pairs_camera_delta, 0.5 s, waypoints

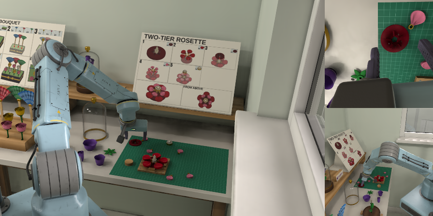R -142 117 1476, -5 71 71, 100 5 3, 63. Camera 775, 5 -90 -42

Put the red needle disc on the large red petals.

position x=+0 y=+15 z=+20 rotation rx=-0.4 ry=+1.1 rz=+0.1 grip=+1
